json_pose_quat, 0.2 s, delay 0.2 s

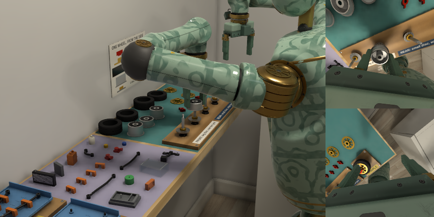R 482 -313 131, 0 0 -100, -32 -95 0, 110. L 411 101 82, 0 0 -100, -42 -91 0, 44. Camera -271 1196 558, 55 -75 -36, -81 -59 -1
{"right": {"position": [0.482, -0.313, 0.131], "rotation": [0.000, 0.987, -0.161, 0.000], "gripper": 0.110}, "left": {"position": [0.411, 0.101, 0.082], "rotation": [0.001, -0.976, 0.217, 0.001], "gripper": 0.044}}

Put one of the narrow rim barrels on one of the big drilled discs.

{"right": {"position": [0.483, -0.313, 0.131]}, "left": {"position": [0.411, 0.101, 0.056], "rotation": [0.000, -0.976, 0.217, 0.000], "gripper": 0.036}}
